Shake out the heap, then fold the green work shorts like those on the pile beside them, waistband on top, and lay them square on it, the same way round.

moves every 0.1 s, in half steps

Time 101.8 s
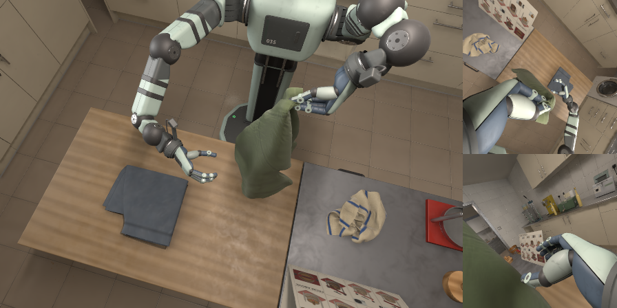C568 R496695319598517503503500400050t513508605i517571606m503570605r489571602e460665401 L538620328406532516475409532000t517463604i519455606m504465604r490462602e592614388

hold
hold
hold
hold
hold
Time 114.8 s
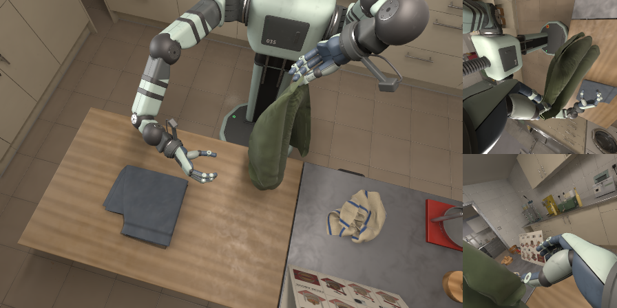C568 R496695319598517503503500400050t513508605i517571606m503570605r489571602e460665401 L541618339424558472482439423000t518463604i519454607m504468602r490462602e593611392

hold
hold
hold
hold
hold
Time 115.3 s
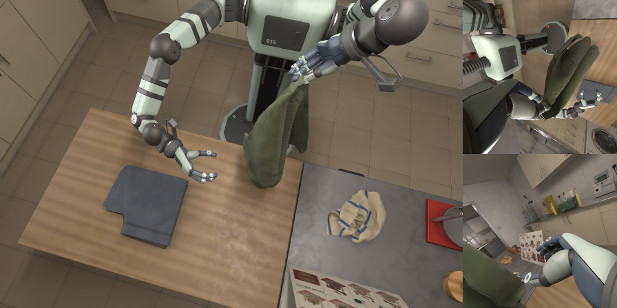C568 R496695319598517503503500400050t513508605i517571606m503570605r489571602e460665401 L541618339424558472482439423000t518463604i519454607m504468602r490462602e593611392

hold
hold
hold
hold
hold
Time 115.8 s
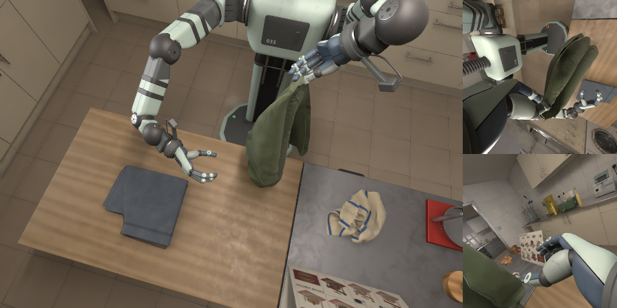C568 R496695319598517503503500400050t513508605i517571606m503570605r489571602e460665401 L541618339424558472482439423000t518463604i519454607m504468602r490462602e593611392

hold
hold
hold
hold
hold
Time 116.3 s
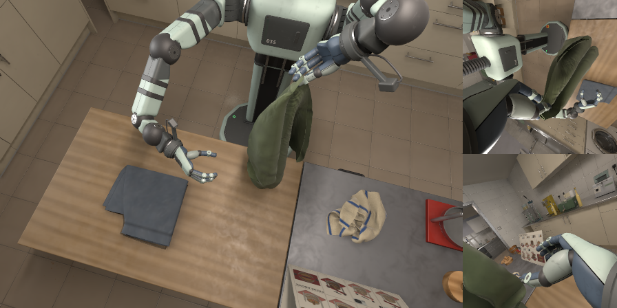C568 R496695319598517503503500400050t513508605i517571606m503570605r489571602e460665401 L541618339424558472482439423000t518463604i519454607m504468602r490462602e593611392

hold
hold
hold
hold
hold
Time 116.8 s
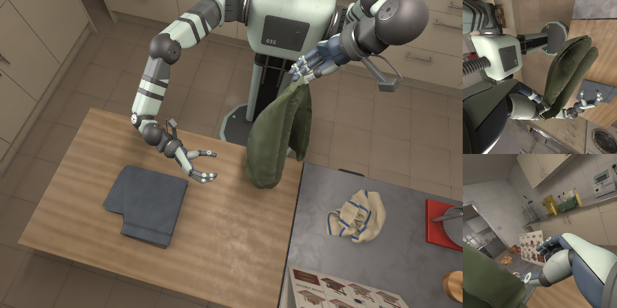C568 R496695319598517503503500400050t513508605i517571606m503570605r489571602e460665401 L541618339424558472482439423000t518463604i519454607m504468602r490462602e593611392

hold
hold
hold
hold
hold
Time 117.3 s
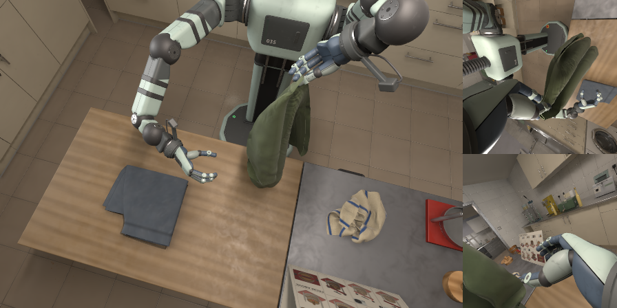C568 R496695319598517503503500400050t513508605i517571606m503570605r489571602e460665401 L541618339424558472482439423000t518463604i519454607m504468602r490462602e593611392

hold
hold
hold
hold
hold
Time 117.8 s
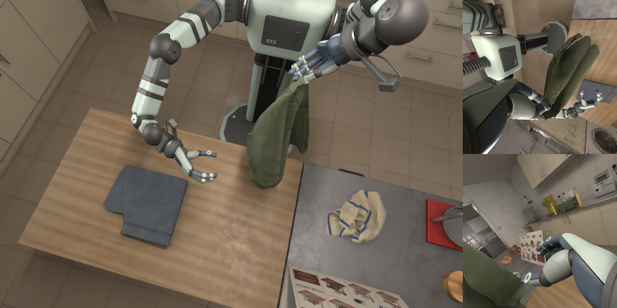C568 R496695319598517503503500400050t513508605i517571606m503570605r489571602e460665401 L541618339424558471482439423000t518463604i519454607m504468602r490462602e593611392

hold
hold
hold
hold
hold
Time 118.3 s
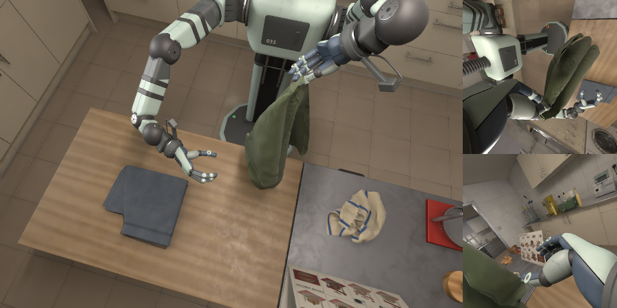C568 R496695319598517503503500400050t513508605i517571606m503570605r489571602e460665401 L541618339424558472482439423000t518463604i519454607m504468602r490462602e593611392

hold
hold
hold
hold
hold
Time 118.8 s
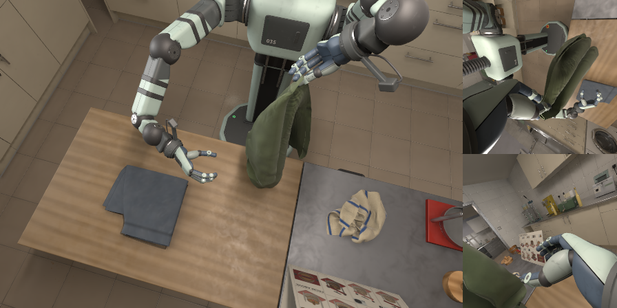C568 R496695319598517503503500400050t513508605i517571606m503570605r489571602e460665401 L541618339424558472482439423000t518463604i519454607m504468602r490462602e593611392

hold
hold
hold
hold
hold
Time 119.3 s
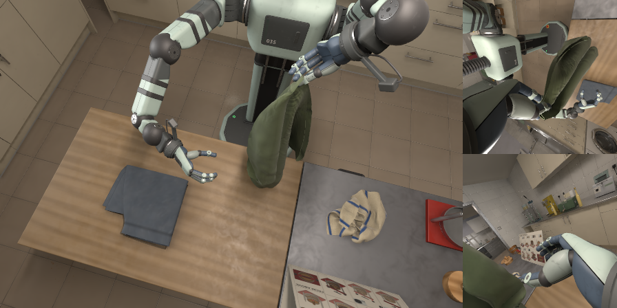C568 R496695319598517503503500400050t513508605i517571606m503570605r489571602e460665401 L541618339424558472482439423000t518463604i519454607m504468602r490462602e593611392

hold
hold
hold
hold
hold
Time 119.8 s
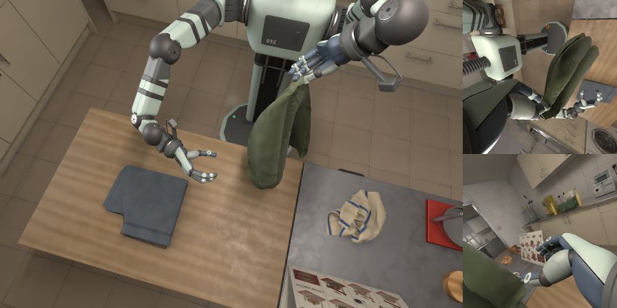C568 R496695319598517503503500400050t513508605i517571606m503570605r489571602e460665401 L541618339424558472482439423000t518463604i519454607m504468602r490462602e593611392

hold
hold
hold
hold
hold
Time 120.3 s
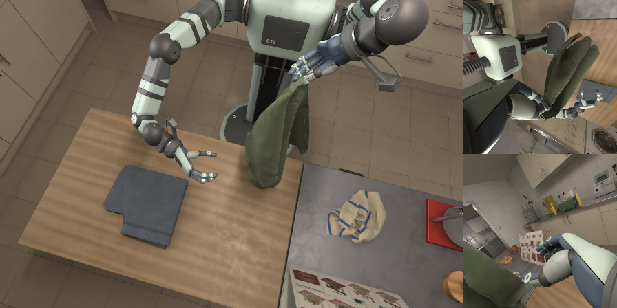C568 R496695319598517503503500400050t513508605i517571606m503570605r489571602e460665401 L541618339424558472482439423000t518463604i519454607m504468602r490462602e593611392

hold
hold
hold
hold
hold
hold
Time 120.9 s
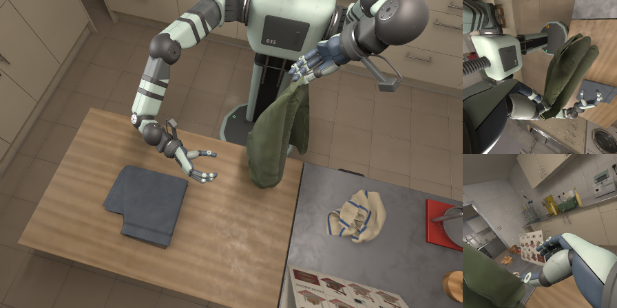C568 R496695319598517503503500400050t513508605i517571606m503570605r489571602e460665401 L541618339424558472482439423000t518463604i519454607m504468602r490462602e593611392

hold
hold
B499500500
B493500500
B482500500
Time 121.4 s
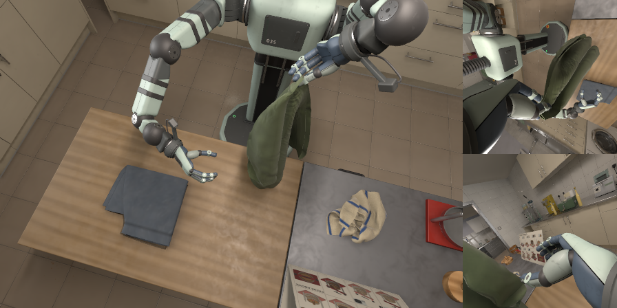C568 R496696320598517503503500400050t513508605i517571606m503570605r489571602e460665403 L541619340424558472482439422000t518463604i519454607m504468602r490462602e594611393

B469500500
B458500501
B450500501
B443500501
B439500501
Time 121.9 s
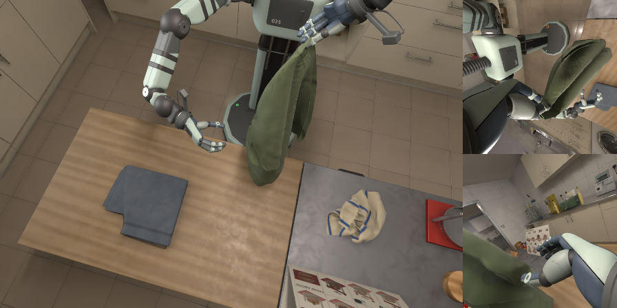C568 R503695347598517504504499400050t513508605i517571606m503570605r489571602e465664426 L548618368424558471483439423000t518463604i519454607m504468602r490462602e600610417

B437500501
B438500501
B440500501
B445500501
B454500500
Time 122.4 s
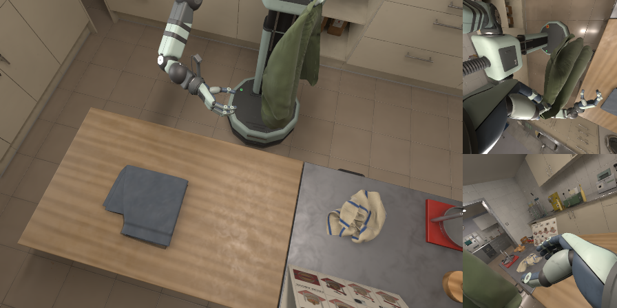C568 R511695379598517504504499400050t513508605i517571606m503570605r489571602e474665458 L557618400424558471483439423000t518463604i519454607m504468602r490462602e608611449

B464500500
B474500500
B486500500
hold
hold
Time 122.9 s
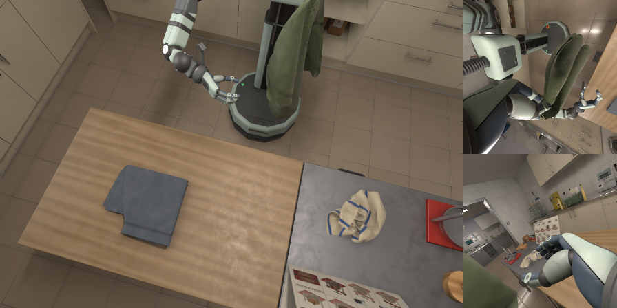C568 R513695388598517504504500400050t513508605i517571606m503570605r489571602e477666469 L558619408424558471483439423000t518462604i519454607m504468602r490462602e610612460

hold
hold
hold
hold
hold
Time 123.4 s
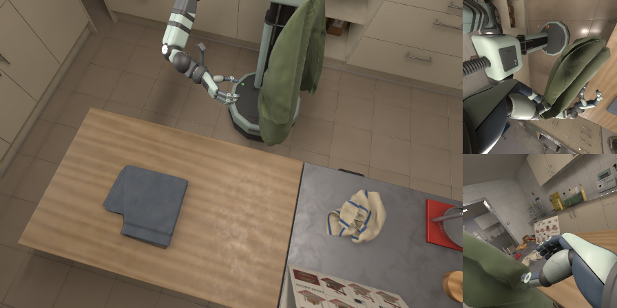C568 R513695388598517504504499400050t513508605i517571606m503570605r489571602e477665469 L558618408424558471483439423000t518462604i519454607m504468602r490462602e611611461

hold
hold
hold
hold
hold
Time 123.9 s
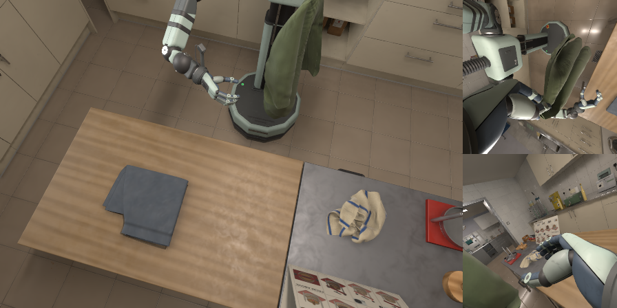C568 R513695387598517504504500400050t513508605i517571606m503570605r489571602e477665469 L558618408424558471483439423000t518462604i519454607m504468602r490462602e611611461

hold
hold
hold
hold
hold
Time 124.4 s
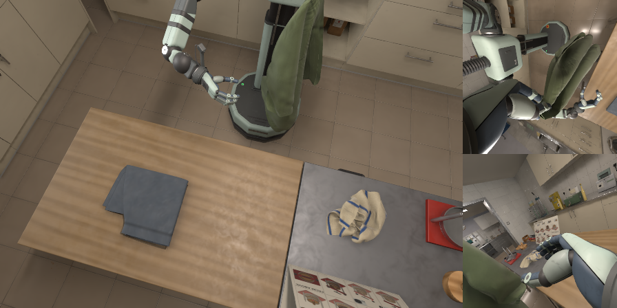C568 R513695387598517504504500400050t513508605i517571606m503570605r489571602e477665469 L558618408424558471483439423000t518462604i519454607m504468602r490462602e611611461

hold
hold
hold
hold
hold
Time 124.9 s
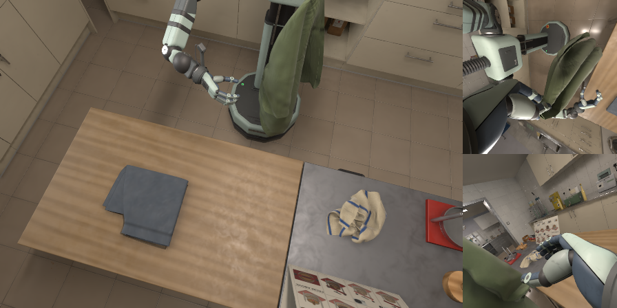C568 R513695388598517504504500400050t513508605i517571606m503570605r489571602e477665469 L558618408424558471483439423000t518462604i519454607m504468602r490462602e611611461

hold
hold
hold
hold
hold
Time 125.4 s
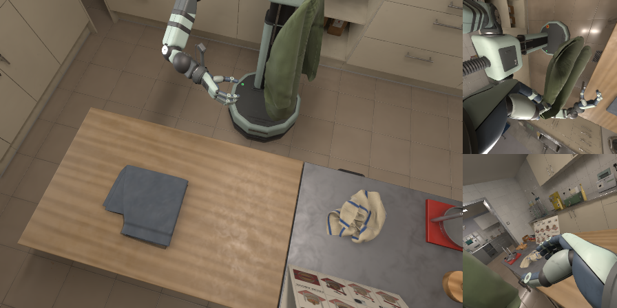C568 R513695388598517504504500400050t513508605i517571606m503570605r489571602e477665469 L558618408424558471483439423000t518462604i519454607m504468602r490462602e611611461

hold
hold
hold
hold
hold
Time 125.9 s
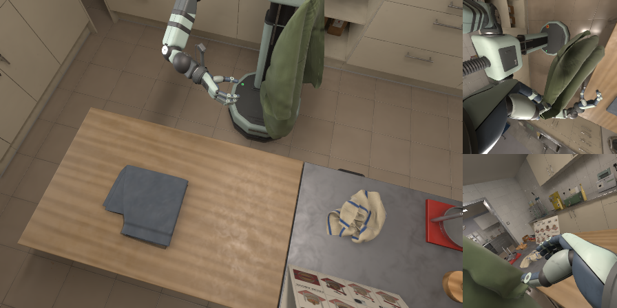C568 R513695388598517504504500400050t513508605i517571606m503570605r489571602e477665469 L558618408424558471483439423000t518462604i519454607m504468602r490462602e611611461

hold
hold
hold
hold
hold
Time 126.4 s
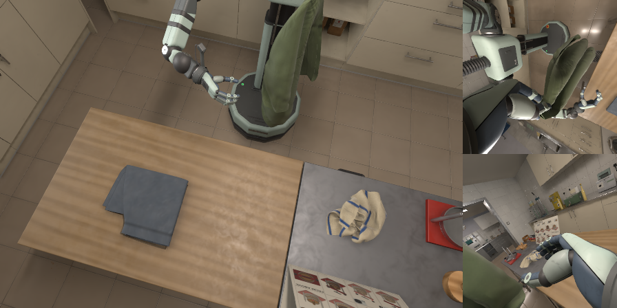C568 R513695388598517504504500400050t513508605i517571606m503570605r489571602e477665469 L558618408424558471483439423000t518462604i519454607m504468602r490462602e611611461

hold
hold
hold
hold
hold
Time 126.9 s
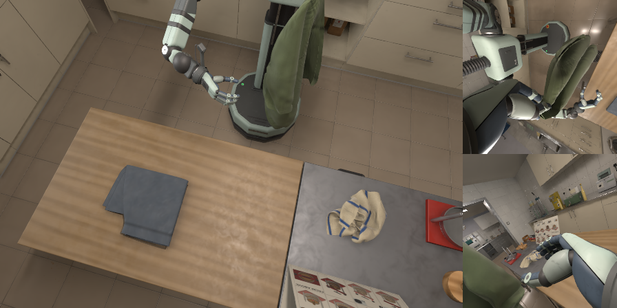C568 R513695388598517504504500400050t513508605i517571606m503570605r489571602e477665469 L558618408424558471483439423000t518462604i519454607m504468602r490462602e611611461

hold
hold
hold
hold
hold
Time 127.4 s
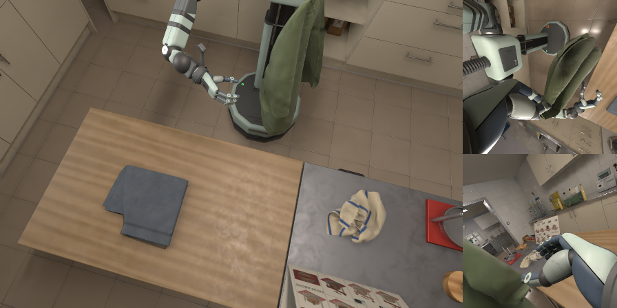C568 R513695388598517504504500400050t513508605i517571606m503570605r489571602e477665469 L558618408424558471483439423000t518462604i519454607m504468602r490462602e611611461

hold
hold
hold
hold
hold
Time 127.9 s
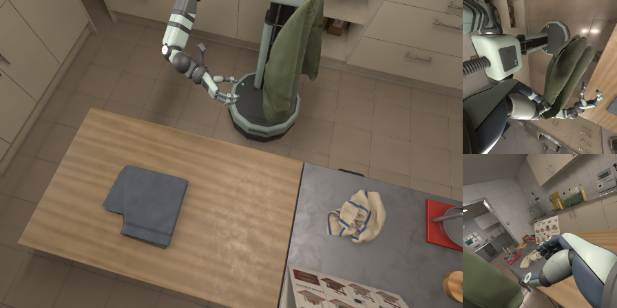C568 R513695388598517504504500400050t513508605i517571606m503570605r489571602e477665469 L558618408424558471483439423000t518462604i519454607m504468602r490462602e611611461

hold
hold
hold
hold
hold
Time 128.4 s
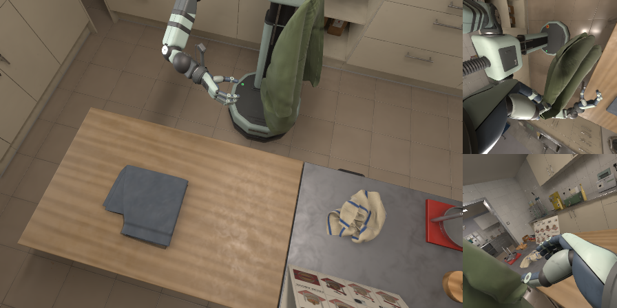C568 R513695388598517504504500400050t513508605i517571606m503570605r489571602e477665469 L558618408424558471483439423000t518462604i519454607m504468602r490462602e611611461

hold
hold
hold
hold
hold
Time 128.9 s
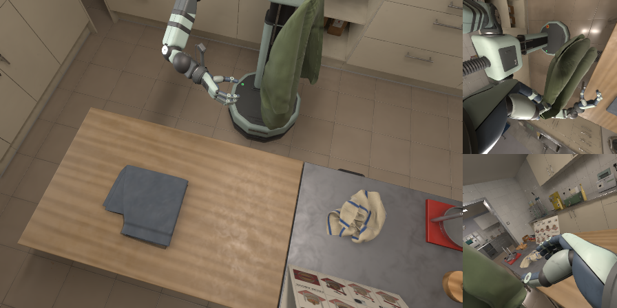C568 R513695388598517504504500400050t513508605i517571606m503570605r489571602e477665469 L558618408424558471483439423000t518462604i519454607m504468602r490462602e611611461

hold
hold
hold
hold
R504500505t500498500i500501500m500502500r500502500 L504502505500502500500
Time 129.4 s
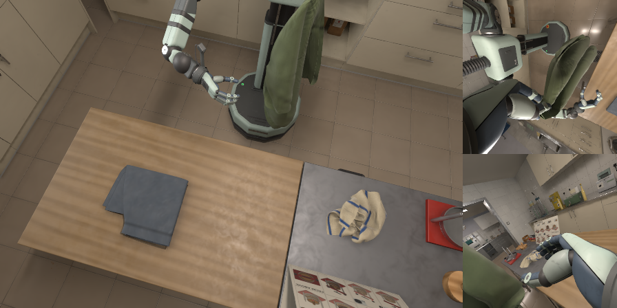C568 R513695388598517504504500400050t513508605i517571606m503570605r489571602e477665469 L558618408424558471483439423000t518462604i519454607m504468602r490462602e611611461

R505508508t500497500i500503500m500503500r500503500 L511520505502510501500
R504516512499500502500 L517540506503520499500e536498491
R506518513501500503500 L519550507503524499500i495532482
R507518511500500504500 L520550510500524500500
R505520510 L518550509500524500500
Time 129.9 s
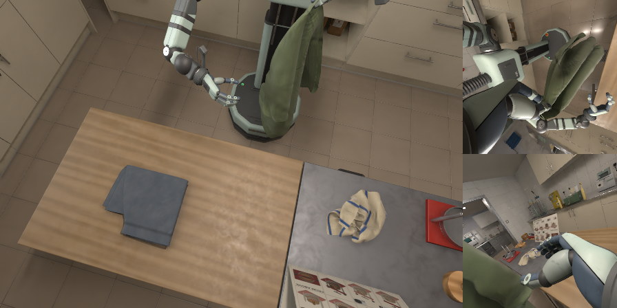C568 R514700389598519504504500400055t512505605i517574606m503573605r489574602e476665470 L562630409420559487468440427000t518463604i519454607m504468602r490462602e619610460

R503520514 L515548509500524500500
R503520514501500503500 L515550507500524500500
R504520512 L515548507501524498500
R504520512 L516550508501524498500
R504520512499500502500 L516550508500522500500
